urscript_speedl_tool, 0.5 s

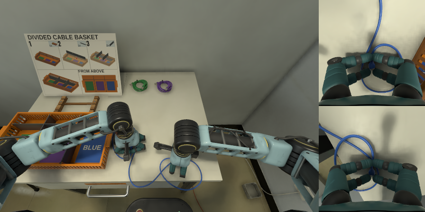R 72 557 164, 0 100 0, 21 0 98, 0, tips 19 -5 109, 19 7 109, -19 9 107, -19 -10 109. L -113 559 215, 1 100 -5, -99 0 -15, 0, tips 19 6 109, 19 -6 109, -19 -10 108, -19 9 108. Base. Head 0 52. Camera 1322, 0 79 62, 100 0 0

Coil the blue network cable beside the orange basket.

speedl(in_tool([0.000, -0.001, 0.002, 0.00, 0.05, 0.04]), a=5) # right
rq_move(255) # right
set_thumb([0.000, 0.000, 0.000]) # right
set_index([0.000, 0.000, 0.000]) # right
set_middle([0.000, 0.000, 0.000]) # right
set_ring([0.000, 0.000, 0.000]) # right
speedl(in_tool([0.004, 0.001, 0.003, 0.00, 0.00, -0.02]), a=5) # left
rq_move(255) # left
set_thumb([0.000, 0.000, 0.000]) # left
set_index([0.000, 0.000, 0.000]) # left
set_middle([0.000, 0.000, 0.000]) # left
set_ring([0.000, 0.000, 0.000]) # left
set_base([0.000, 0.000, 0.000])
set_head([0.00, 0.00])
